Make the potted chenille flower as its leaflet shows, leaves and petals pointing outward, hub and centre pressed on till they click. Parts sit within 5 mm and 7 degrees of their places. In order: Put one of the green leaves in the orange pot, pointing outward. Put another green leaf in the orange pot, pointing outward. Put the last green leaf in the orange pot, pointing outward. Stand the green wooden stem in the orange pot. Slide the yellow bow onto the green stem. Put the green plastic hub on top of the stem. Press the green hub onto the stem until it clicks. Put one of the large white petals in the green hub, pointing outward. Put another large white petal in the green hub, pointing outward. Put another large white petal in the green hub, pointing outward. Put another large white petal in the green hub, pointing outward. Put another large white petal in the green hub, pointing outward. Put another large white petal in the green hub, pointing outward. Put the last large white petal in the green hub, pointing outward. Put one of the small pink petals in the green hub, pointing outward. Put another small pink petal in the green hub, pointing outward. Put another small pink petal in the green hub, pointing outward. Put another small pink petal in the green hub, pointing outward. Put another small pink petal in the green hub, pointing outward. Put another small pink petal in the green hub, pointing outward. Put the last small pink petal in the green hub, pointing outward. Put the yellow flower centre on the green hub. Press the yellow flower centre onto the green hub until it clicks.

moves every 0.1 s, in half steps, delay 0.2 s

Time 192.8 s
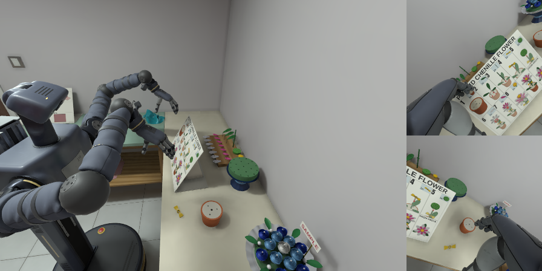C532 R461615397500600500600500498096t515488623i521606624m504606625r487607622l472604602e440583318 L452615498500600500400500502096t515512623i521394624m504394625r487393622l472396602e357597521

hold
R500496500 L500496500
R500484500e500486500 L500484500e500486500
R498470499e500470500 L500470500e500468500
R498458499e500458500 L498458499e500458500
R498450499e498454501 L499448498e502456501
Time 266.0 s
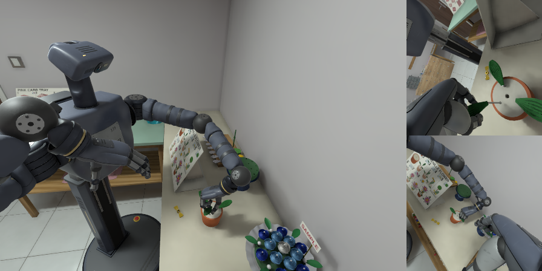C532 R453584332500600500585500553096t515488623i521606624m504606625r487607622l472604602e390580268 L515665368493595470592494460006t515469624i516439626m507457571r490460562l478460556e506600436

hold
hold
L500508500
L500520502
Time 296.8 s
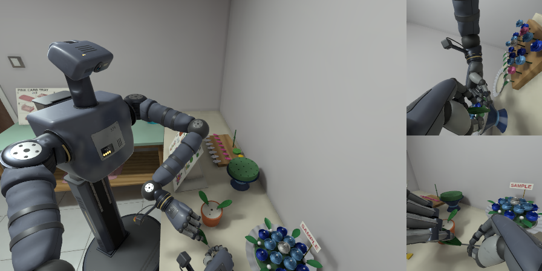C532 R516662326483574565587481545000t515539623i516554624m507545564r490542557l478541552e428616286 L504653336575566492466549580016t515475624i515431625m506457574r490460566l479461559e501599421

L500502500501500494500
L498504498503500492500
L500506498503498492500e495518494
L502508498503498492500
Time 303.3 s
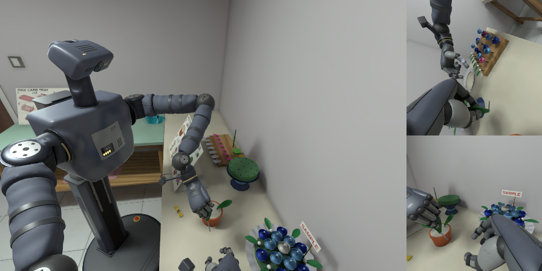C532 R518652318483574565587481545017t515524624i516569625m506543574r490540566l479539560e430611286 L511655357548588502488504599000t515461625i516445626m506457569r490459561l479460556e507578450

L506514521551536509500e490476457
L502516518551538503500
L499518514548536499500
L497520508542532496500e497522452
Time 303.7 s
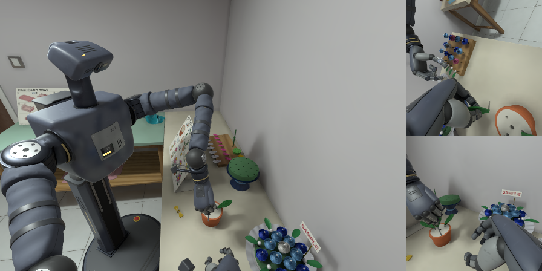C532 R518652318483574565587481545017t515524624i516569625m506543574r490540566l479539560e430612286 L514656364541588523515468594000t514461625i516445626m506457569r490459561l479460556e504567444

L497518506535530492500e502540464
L498514504529524493500e503542472
L498512502523520492500e502536476
L498512500517516492500e500528482
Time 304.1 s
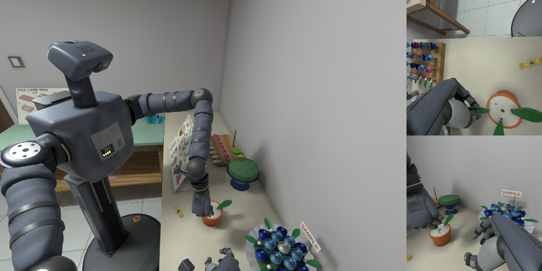C532 R518652318483574565587480545017t515524624i516569625m506543574r490540566l479539560e430612286 L514660366551577538534441573000t514461625i516445626m506457569r490459561l479460556e504571434

L498510500514512495500t503494498m500500499r500500499l500500499e498518484
L498504500508508495500
hold
L500500502500500500500
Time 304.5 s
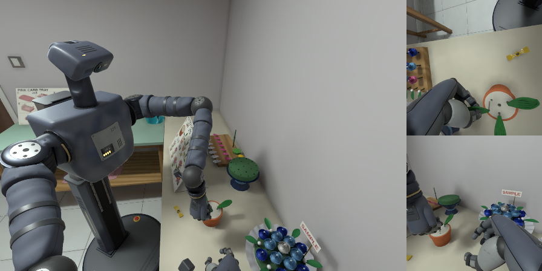C532 R518652318483574565587481545017t515524624i516569625m506543574r490540566l479539560e430612286 L514662367560568542539429559000t515460625i516445626m506457569r490459561l479460555e504577429

hold
L500500500
L500502498502500502500
L500504498504502504500
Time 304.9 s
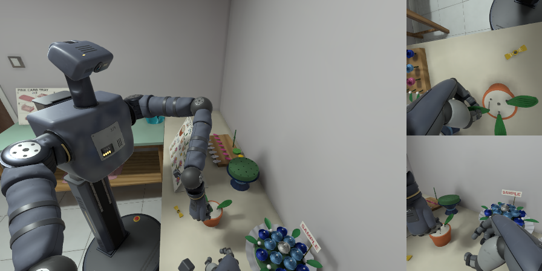C532 R518652318483574565587481545017t515524624i516569625m506543574r490540566l479539560e430612286 L514662367561567542540428557000t515460625i516445626m506457568r490459561l479460555e504577429

L500506500506502503500
L500508500508502503500
L500508500509502505500
L500506500507502505500
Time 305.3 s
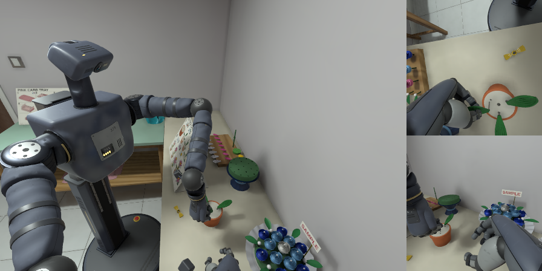C532 R518652318483574565587481545017t515524624i516569625m506543574r490540566l479539560e430612286 L514663367560567543542427555000t515460625i516445626m506457568r490459561l479460555e503578428

L500508500
L500510500
L500512500
L500510500
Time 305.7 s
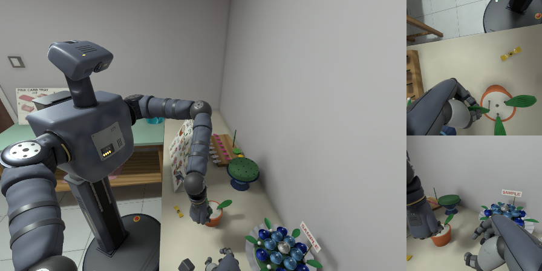C532 R518652318483574565587481545017t515524624i516569625m506543574r490540566l479539560e430612286 L514665367559567546544426551000t515460625i516445626m506457568r490459561l479460555e503581425

L500506500
hold
hold
hold
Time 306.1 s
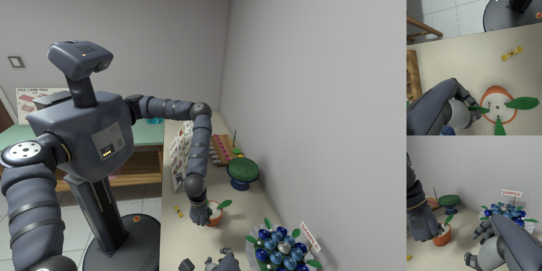C532 R518652318483574565587481545017t515524624i516569625m506543574r490540566l479539560e430612286 L514667367559567546544426551000t515460625i516445626m506457568r490459561l479460555e503582425

L500506502
L500514502
L500518500
L498520498e500518496
Re500496498 L498518500t501495499e504526502
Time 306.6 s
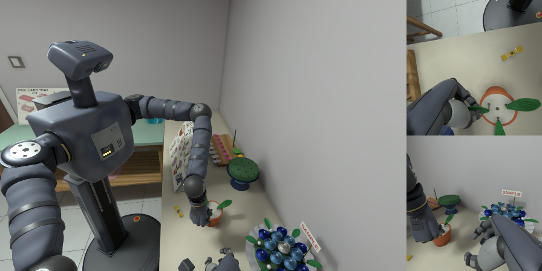C532 R518652318483574565587481545017t515524624i516569625m506543574r490540566l479539560e430612286 L514669367559567546544426551000t515460625i516445626m506457568r490459561l479460555e503583425

L500514500e502524502
L502508502e502516502
hold
hold
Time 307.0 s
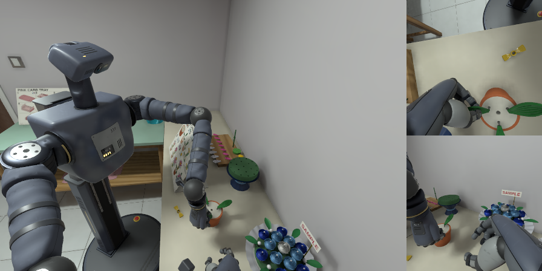C532 R518653318483574565587481545017t515524624i516569625m506543574r490540566l479539560e430611285 L514673367559567546544426551000t515461625i516445626m506457568r490459561l479460555e503587425

L498500500
R498498500
R492482503492492497500
R483466506481480492500
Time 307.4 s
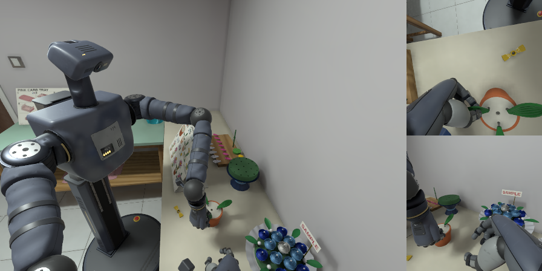C532 R518652318483574565587481545017t515524624i516569625m506543574r490540566l479539560e430611286 L514673367559567546544426551000t515461625i516445626m506457568r490459561l479460555e504588425

R461456510471472487500
R437456513466466483500
R417460515466464479500
R407468516466466479500e433460457
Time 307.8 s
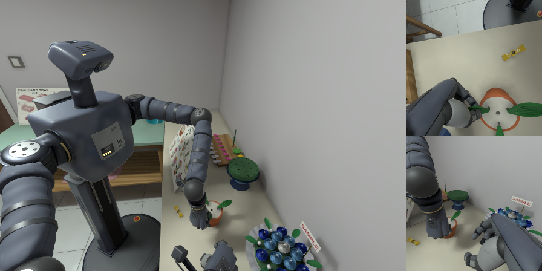C532 R512646319480585549577483561017t515524624i516569625m506543574r490540566l479539560e428606283 L514673367559567546544426551000t515461625i516445626m506457568r490459561l479460555e504588425

R403474516468468479500e425458459
R401476516470468479500
R399480516472470479500
R403484516476474478500
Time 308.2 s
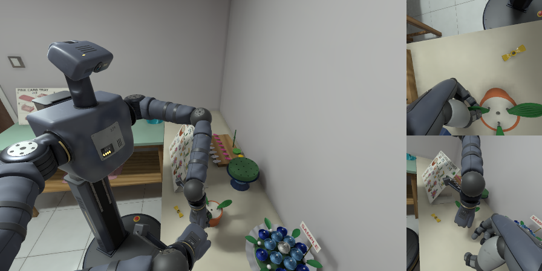C532 R492640321486597521557491582017t515524624i516569625m506543574r490540566l479539560e413597273 L514673367559567546544426551000t515461625i516445626m506457568r490459561l479460555e504588425

R421490512482480482500
R443492508487486487500
R470496505493492495500
hold
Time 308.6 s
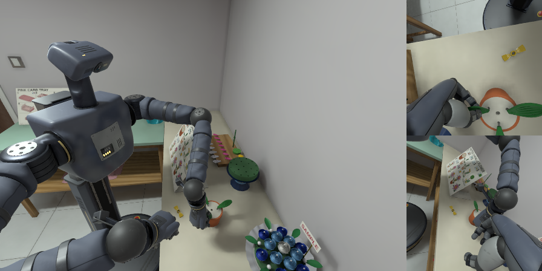C532 R474637323499600502541498591017t515524624i516569625m506543574r490540566l479539560e397593268 L514673367559567546544426551000t515461625i516445626m506457568r490459561l479460555e504588425

hold
hold
Lt501496499i500504499
Lt500499500i500501500
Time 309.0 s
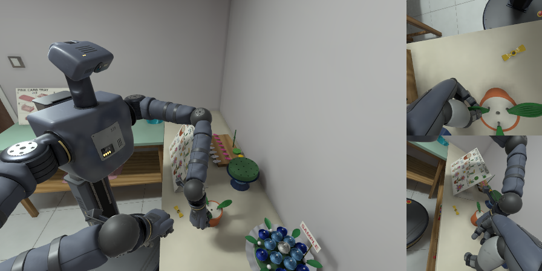C532 R472637324500600500539500592017t515524624i516569625m506543574r490540566l479539560e393593267 L514673367559567546544426551000t515461625i516445626m506457568r490459561l479460555e504588425

Lt500501500i500499500
Lt500502500i500498500
Lt500503500i500497500
Lt500504500i499496500
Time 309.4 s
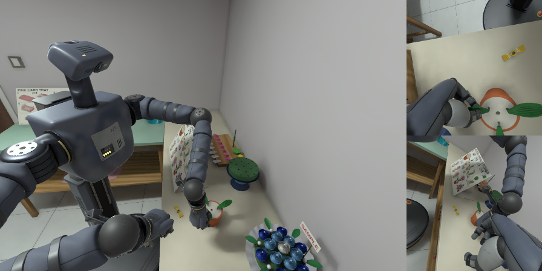C532 R472637324500600501539500592017t515524624i516569625m506543574r490540566l479539560e394593267 L514673367559567546544426551000t515462625i516444626m506457568r490459561l479460555e504588425

Lt500511499i499490499m500500502r500500502l500500502
hold
Lm500500502r499500503
Lt500502500m500500502l500500502
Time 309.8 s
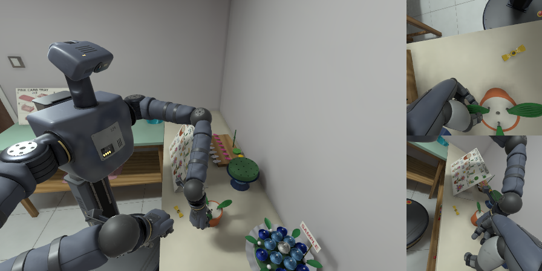C532 R472637324500600501539499592017t515524624i516569625m506543574r490540566l479539560e394593267 L514673367559567546544426551007t515469625i515438626m506457569r491459562l479460556e504588425

L498498498m500500502r500500502
L489488491m500500502r500500502
L478474484i500501500m500500502l500501501
R498500500 L467462475i500501500m500500502r500501501
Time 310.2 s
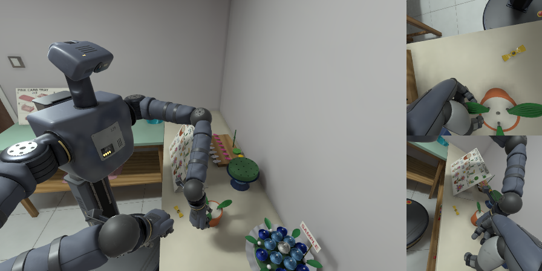C532 R472637324500600501539500592017t515524624i516569625m506543574r490540566l479539560e394593267 L514673367559567546544426551013t515473624i515433625m506457571r490459564l478460558e503588425

L461456470
L465462473l501500501
L474470481l501500501
L485484489
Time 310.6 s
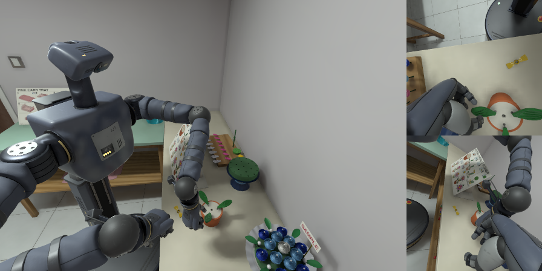C532 R471637324500600501539500592017t515524624i516569625m506543574r490540566l479539560e393593267 L507665362559567546544426551013t515473624i515433625m506457573r490460566l478461559e502585422

hold
hold
hold
L500498500e497492494
R500492500e500486500 L500492500e498486496
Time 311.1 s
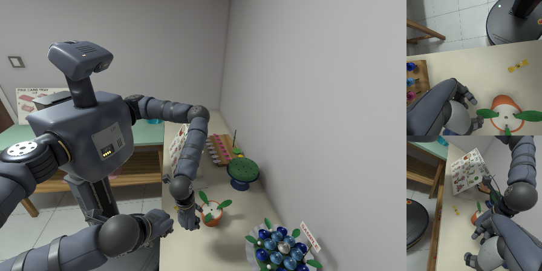C532 R471637324500600501539500592017t515524624i516569625m506543574r490540566l479539560e393593267 L504661359559567546544426551013t515473624i515433625m506457574r490460566l479461560e501583419

R500482500e500474500 L500482500e500480498
R500468500e500466500 L500470502e500468498
R500458502e500460500 L500458502e500458500
R500448502e500456500 L498448500e500454500
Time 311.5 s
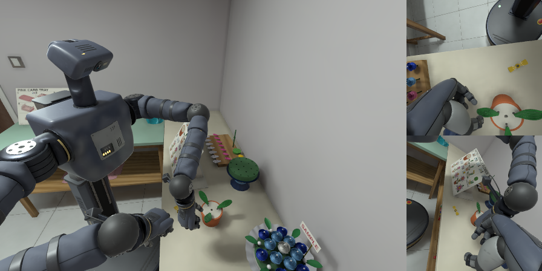C532 R472635323500600501539500592017t515524624i516569625m506543574r490540566l479539560e393590267 L504659359559567546544426551013t515473624i515433625m506457574r490460566l479461560e500580419

R500446502e500452500 L500444500e500452500
R498452500e500456500 L500454500e500456500
R498456500e500458500 L500456500e500458500
R500460500e500458500 L500460500e500460498
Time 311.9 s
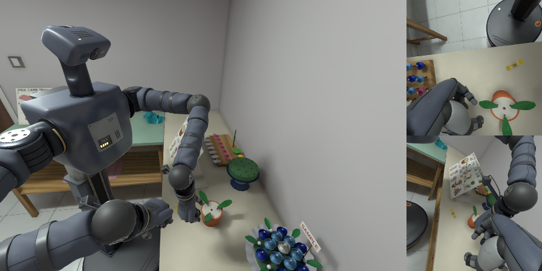C532 R472624324500600501539499592017t515524624i516569625m506543574r490540566l479539560e394580267 L504648359559567546544426551013t515473624i515433625m506457574r490460566l479461560e501570419

R500458500e500458500 L500458502e500458500
R500460500e500460500 L500462502e500462498
R500462500e500462500 L500462500e500462498
R500458500e500458500 L500458500e500460498
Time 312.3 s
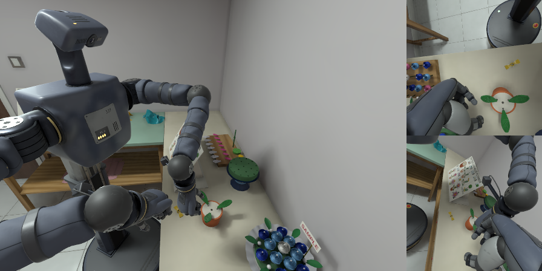C532 R471615324500600501539499592017t515524624i516569625m506543574r490540566l479539560e393571267 L504639359559567546544426551013t515473624i515433625m506457574r490460566l479461560e501561419

R500458500e500458500 L500458500e500458498
R500460500e500458500 L498458500e500458498
R500462502e500456500 L498462500e500460498
R500468502e500458500 L500468500e500464496
